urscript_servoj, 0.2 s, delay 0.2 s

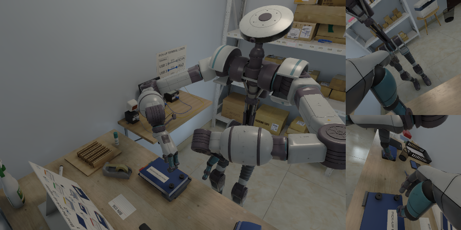R joints 66 46 -59 109 78 -66 -14, 623 -88 173, 1 -1 -100, 39 92 0, 37, tips 20 30 153, 34 87 154, 9 87 154. L joints 98 36 -102 106 -59 91 69, 477 84 159, -1 0 -100, 100 3 -1, 119, tips 21 38 137, 30 -152 137, 6 -153 139. Torso joints 558. Base. Camera 1176 430 916, -63 -57 -52, -67 74 1
servoj([1.1547, 0.8075, -1.0320, 1.9082, 1.3646, -1.1540, -0.2360]) # right
rq_move(176) # right
set_thumb([0.020, 0.030, 0.153]) # right
set_index([0.034, 0.087, 0.154]) # right
set_middle([0.009, 0.087, 0.154]) # right
servoj([1.7108, 0.6270, -1.7814, 1.8541, -1.0284, 1.5809, 1.2035]) # left
rq_move(0) # left
set_thumb([0.021, 0.038, 0.137]) # left
set_index([0.030, -0.152, 0.137]) # left
set_middle([0.006, -0.153, 0.139]) # left
set_torso([0.558])
set_base([0.000, 0.000, 0.0000])

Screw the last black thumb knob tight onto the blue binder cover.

servoj([1.1778, 0.8159, -1.0110, 1.8843, 1.4931, -1.2080, -0.3855]) # right
servoj([1.7118, 0.6269, -1.7813, 1.8551, -1.0287, 1.5809, 1.2049]) # left
set_thumb([0.022, 0.037, 0.136]) # left
set_index([0.030, -0.153, 0.138]) # left
set_middle([0.005, -0.154, 0.139]) # left
set_base([0.000, 0.000, 0.0003])
